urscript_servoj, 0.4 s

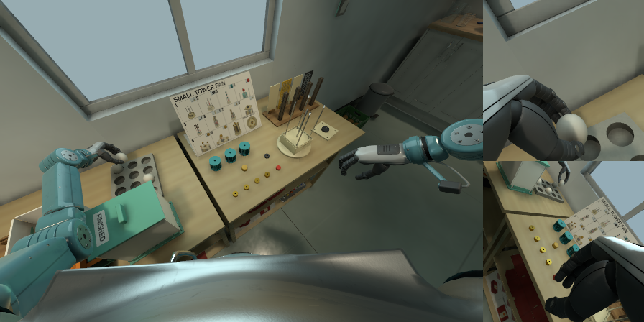R joints 2 104 -26 119 129 -31 -63, 341 -353 253, 3 2 -100, 51 86 3, 25, tips 15 27 125, 21 67 125, 5 67 125. L joints 28 25 22 60 34 -51 -2, 558 509 108, 24 -27 -93, -87 -49 -8, 35, tips 15 -20 124, 22 -71 125, 4 -70 125. Torso joints 409. Base. Head -3 55. Camera 110 -4 675, 57 -3 -82, -5 -100 0
servoj([0.0266, 1.8115, -0.4528, 2.0828, 2.2536, -0.5442, -1.0979]) # right
rq_move(188) # right
set_thumb([0.015, 0.027, 0.125]) # right
set_index([0.021, 0.067, 0.125]) # right
set_middle([0.005, 0.067, 0.125]) # right
servoj([0.4802, 0.4374, 0.3758, 1.0414, 0.5957, -0.8836, -0.0296]) # left
rq_move(161) # left
set_thumb([0.015, -0.020, 0.124]) # left
set_index([0.022, -0.071, 0.125]) # left
set_middle([0.004, -0.070, 0.125]) # left
set_torso([0.409])
set_base([0.000, 0.000, 0.0000])
set_head([-0.0544, 0.9578])

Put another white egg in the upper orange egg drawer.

servoj([0.0296, 1.8133, -0.4559, 2.0840, 2.2560, -0.5434, -1.0996]) # right
rq_move(187) # right
set_thumb([0.015, 0.026, 0.124]) # right
servoj([0.2389, 0.4687, 0.5341, 1.5070, 0.6241, -1.1691, 0.1082]) # left
rq_move(200) # left
set_thumb([0.016, -0.032, 0.123]) # left
set_index([0.021, -0.062, 0.124]) # left
set_middle([0.004, -0.067, 0.124]) # left
set_base([0.000, 0.000, 0.0001])
